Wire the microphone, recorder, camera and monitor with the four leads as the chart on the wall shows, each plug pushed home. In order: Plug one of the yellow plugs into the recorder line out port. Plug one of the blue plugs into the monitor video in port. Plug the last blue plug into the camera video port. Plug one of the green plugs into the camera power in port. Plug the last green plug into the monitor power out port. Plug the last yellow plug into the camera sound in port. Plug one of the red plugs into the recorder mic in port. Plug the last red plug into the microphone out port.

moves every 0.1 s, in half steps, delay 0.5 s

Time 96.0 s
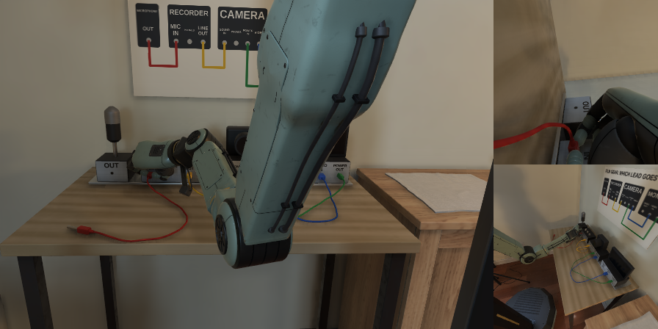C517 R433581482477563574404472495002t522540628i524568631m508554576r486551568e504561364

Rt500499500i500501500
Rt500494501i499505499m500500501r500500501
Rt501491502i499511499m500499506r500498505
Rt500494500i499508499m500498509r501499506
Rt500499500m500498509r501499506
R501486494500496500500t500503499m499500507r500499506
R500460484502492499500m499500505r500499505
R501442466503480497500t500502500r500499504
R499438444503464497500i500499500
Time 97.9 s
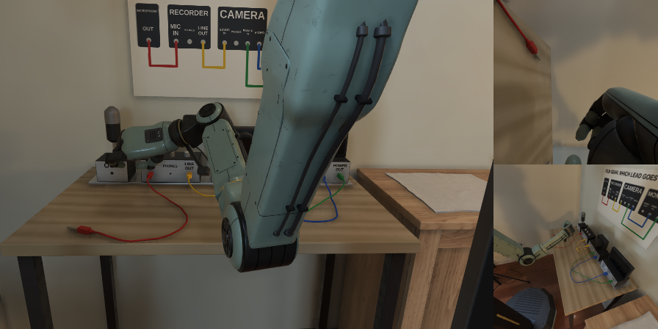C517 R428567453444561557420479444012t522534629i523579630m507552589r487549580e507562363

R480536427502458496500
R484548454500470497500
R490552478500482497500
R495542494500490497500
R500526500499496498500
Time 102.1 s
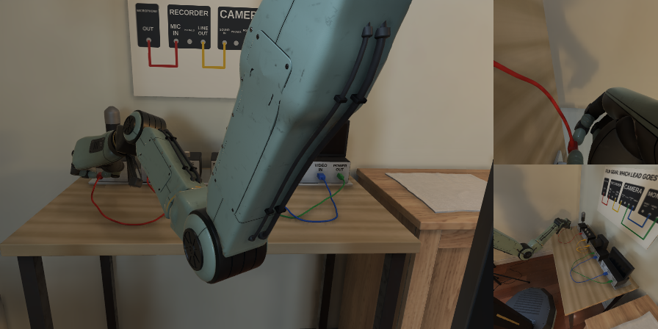C517 R407576462483565574401489487001t522541628i526568631m508553577r487551569e494561358

hold
hold
hold
R498500504498500501500
R498500507
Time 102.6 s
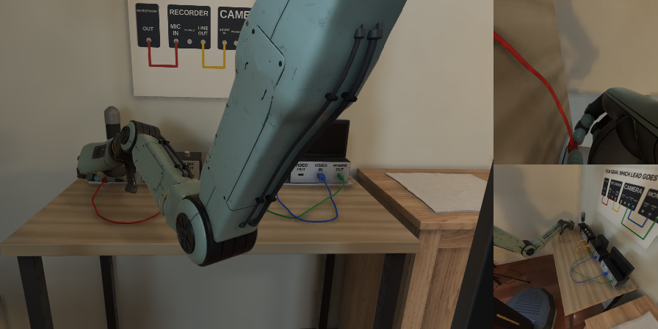C517 R407581471488564576401490494001t522541628i526568631m508554576r486551567e491558363

R498500510498498501500
R499500511
R500498516t504517492
R500500516
R499500511
hold
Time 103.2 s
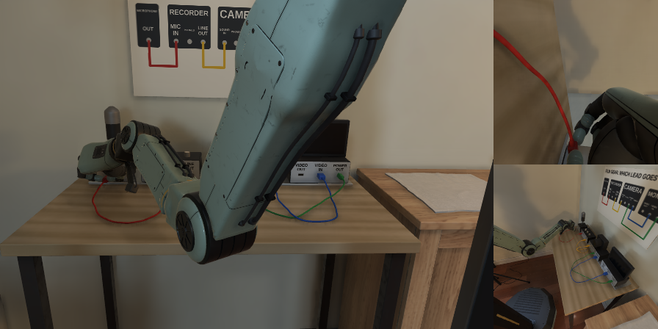C517 R406581472488565575401489493001t522541628i526568631m508554576r486551567e491558363

hold
hold
R499502511
R498502520
R499502524
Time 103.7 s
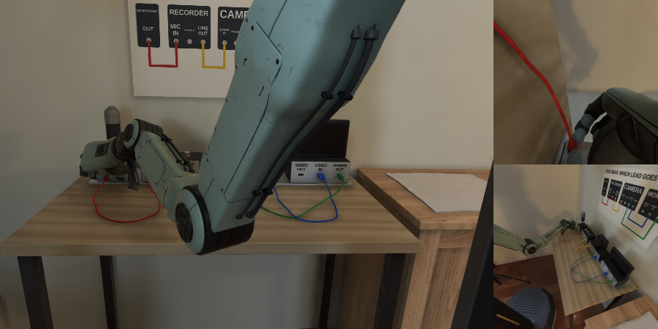C517 R406581475487565575401489493001t523541629i526568631m508554576r487551567e490556366

R497502525
R497502525
R497502528
R497504528
R496504524
hold
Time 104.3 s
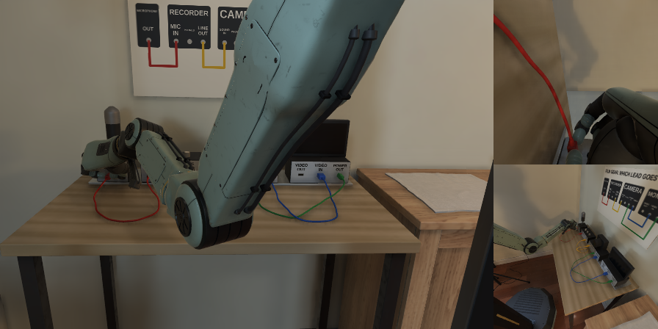C517 R406581478487565575401489493001t524540628i527568630m508554576r487551567e489554369

Rt500518491
hold
R498502517
R498502514
R499502508
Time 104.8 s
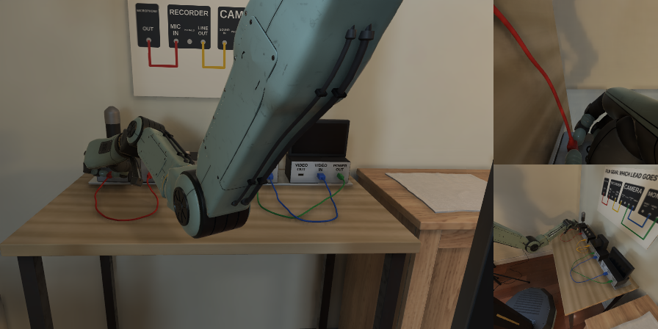C517 R406581481487565575401489493002t525540628i527568630m508554576r487551567e488552371

R500502500
R500502497
R501502494
hold
hold
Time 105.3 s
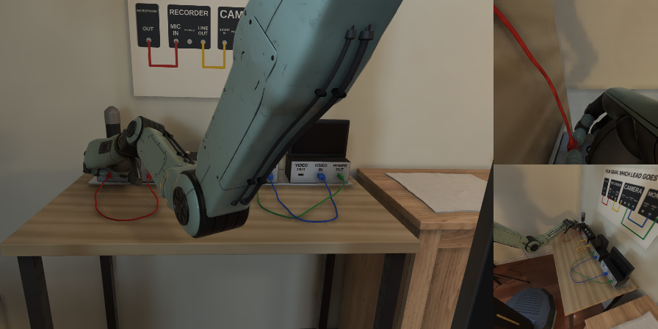C517 R406581481487565575401489493002t524540628i527567630m508554576r487551567e488552371

R497500497
hold
Rt502513494i501488493
Rt501505498i500496498
R500500497t500499500i500501500
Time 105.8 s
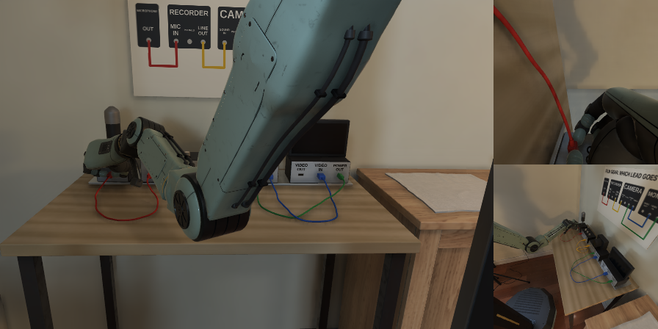C517 R406581481487565575401488493001t523540628i526568631m508554576r487551567e488553370

hold
Rt500499500i500501500
Rt500499500i500501500
Rt501497500i500503500
Rt501493500i499509499m500499504r500499503
Rt501491500i498510499m500500507r500497507
Rt499495500i497507500m500500507r500497508
Rt499500500m500500507r500498508
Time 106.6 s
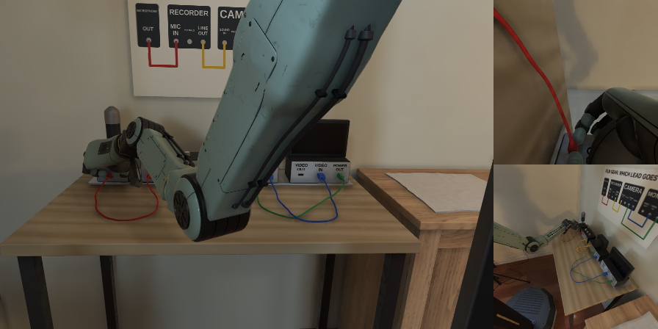C517 R406581480487565575401489493004t522538629i526569631m508554576r487551567e489553370

Rm500499506r500500506
R499496498m500499505
R501476492m500500503
R501454479m500500502
R502432460
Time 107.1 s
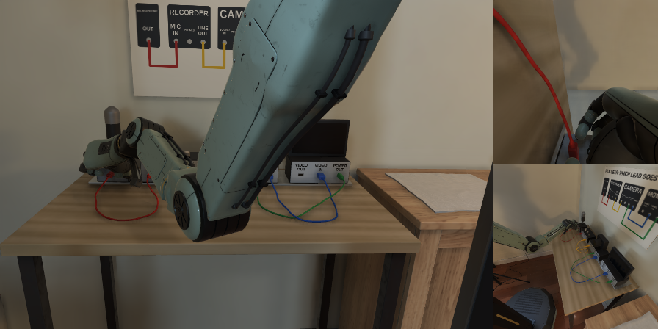C517 R406581480487565575401489493017t523530629i524580630m508553583r487548575e489553370

R505418445
R506414437
R505416432
R503416431
R505416432
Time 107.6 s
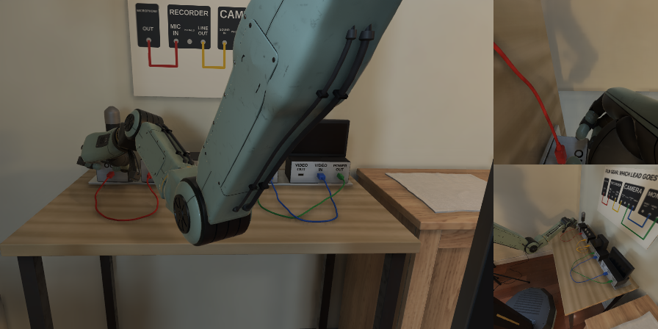C517 R406574477487565575401489493015t522532629i523580631m508552589r487549579e489554369

R504420435
R504428441
R502440452
R503450462
R502462470
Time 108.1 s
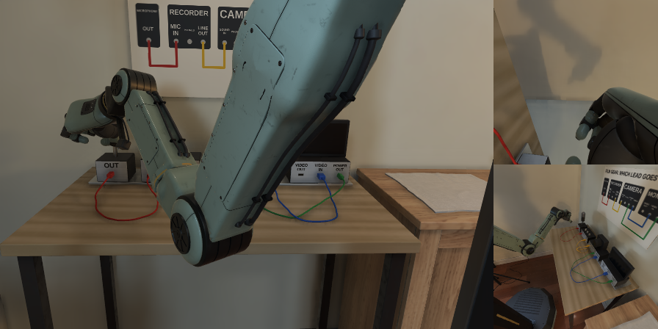C517 R407551459487564575401488493015t522532629i523580631m508552590r487549579e489558362

R499474480
R500486490
hold
hold
hold
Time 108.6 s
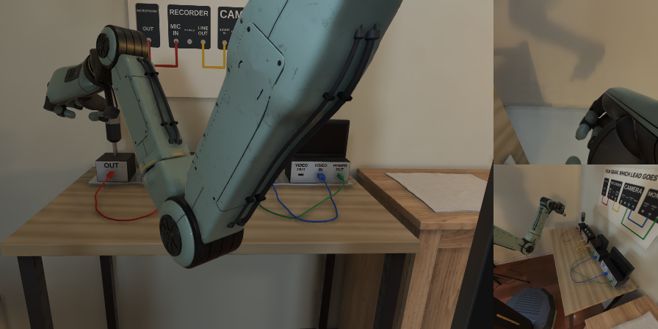C517 R408534445487564575401488493015t522532629i523580631m508552590r487549579e486557360

hold
hold
hold
hold
hold
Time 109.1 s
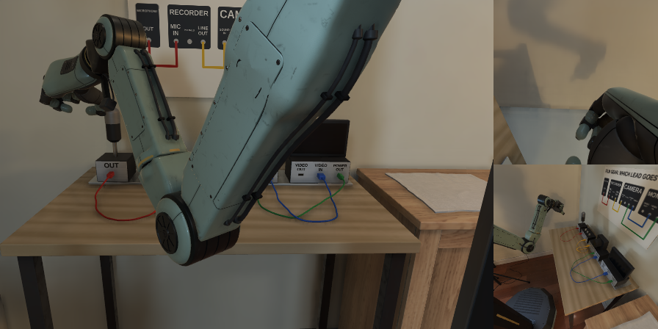C517 R408531443487565575401489493015t522532629i523580631m508552590r487549579e484556361

hold
hold
hold
hold
hold
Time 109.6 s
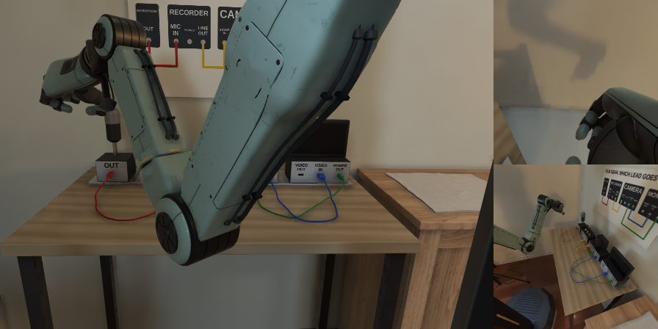C517 R408531443487565575401489493015t522532629i523580631m508552590r487549579e484556361

done
